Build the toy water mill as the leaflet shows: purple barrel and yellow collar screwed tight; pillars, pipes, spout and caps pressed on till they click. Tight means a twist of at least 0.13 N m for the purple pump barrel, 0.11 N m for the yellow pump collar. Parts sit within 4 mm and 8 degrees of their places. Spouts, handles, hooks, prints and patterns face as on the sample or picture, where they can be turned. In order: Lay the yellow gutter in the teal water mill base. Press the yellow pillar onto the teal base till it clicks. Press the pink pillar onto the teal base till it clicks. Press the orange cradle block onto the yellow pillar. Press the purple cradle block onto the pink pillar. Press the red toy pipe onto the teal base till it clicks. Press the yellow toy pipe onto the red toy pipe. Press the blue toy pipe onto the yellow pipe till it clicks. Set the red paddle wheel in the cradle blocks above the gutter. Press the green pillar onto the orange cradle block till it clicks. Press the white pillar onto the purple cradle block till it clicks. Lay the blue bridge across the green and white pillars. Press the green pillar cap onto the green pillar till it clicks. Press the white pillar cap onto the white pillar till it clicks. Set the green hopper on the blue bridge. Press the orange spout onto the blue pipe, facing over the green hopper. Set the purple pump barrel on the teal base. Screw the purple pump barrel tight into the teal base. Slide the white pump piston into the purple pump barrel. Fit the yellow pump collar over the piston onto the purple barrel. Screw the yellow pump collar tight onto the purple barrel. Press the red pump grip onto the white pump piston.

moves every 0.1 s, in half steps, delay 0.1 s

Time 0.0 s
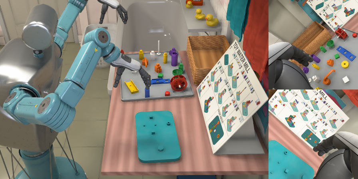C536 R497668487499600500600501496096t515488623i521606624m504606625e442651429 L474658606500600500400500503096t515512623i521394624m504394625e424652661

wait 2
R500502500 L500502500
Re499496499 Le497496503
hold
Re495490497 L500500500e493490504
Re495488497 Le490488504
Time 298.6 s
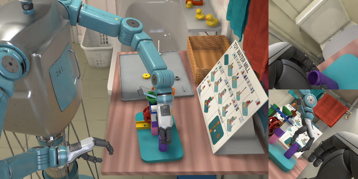C536 R472708437564574519571433521036t515521625i521572625m505573626e406644368 L526713462500600500488500599025t520474624i521433625m504436625e496645548

hold
L499504501501514501500t491478493i500516495m501507498
L500506503501524501500t491477493i500517495
L499506501500518500500t490477492
L499504501m501507497
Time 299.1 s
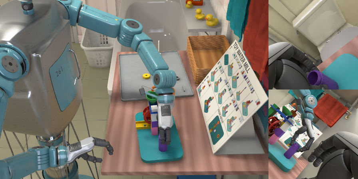C536 R472708437564574519571433521036t515521625i521572625m505573626e406644368 L526713462500600500496500600024t521474624i521433625m504436625e496646547

Lt487477492
hold
hold
L499504501503504500500t494489497i500509498m501504499
L500502500t501500500i500500501m500500501
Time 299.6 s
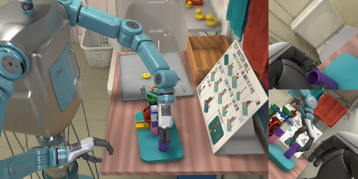C536 R472708437564574519571433521036t515521625i521572625m505573626e406644368 L526713462500600500498500600024t521473624i521433625m503436625e496646547

L499500501t500501500i500499500m500499500
L499498501t499502500i500499500m500498500
L499496501500502500500t498502500i500498499m500497499
L497492500t499503500m500497500
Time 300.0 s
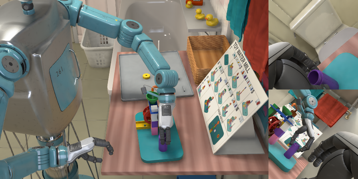C536 R472708437564574519571433521036t515521625i521572625m505573626e406644368 L526712462500600501499499600029t522476624i521430626m503434625e496646547

L499476501t497504500i500496500m501492500
L500456503t495503500i500497500m501492500e512472511
L501432507t495502500m501495500e516454521
L501418513500498500500m500499500
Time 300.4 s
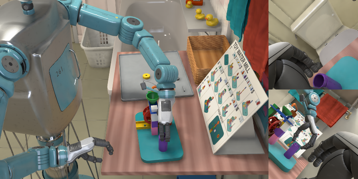C536 R472708437564574519571433521036t515521625i521572625m505573626e406644368 L526704463500600501499499600038t518479624i521427625m504425625e498640549

L501424513t498500500m500501500
L501446513500496500500
L500474508t499500500
L500492503
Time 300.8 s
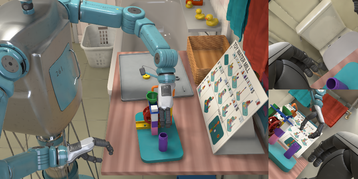C536 R472708437564574519571433521036t515521625i521572625m505573626e406644368 L526692465501600500497500600038t516479624i521426625m504426625e500634554

hold
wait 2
Lt500501500i500499500m500501500
Lt499508502i499491502m500509496
Lt499519501i497479501m501522480
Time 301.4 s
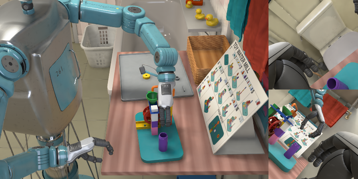C536 R472708437564574519571433521036t515521625i521572625m505573626e406644368 L526691465500600501497499600038t516480624i521426625m504427625e500634554

Lt500527499i495474499m502528461
Lt500525497i495478496m502519456
Li497488497m501507471
Lm501502490
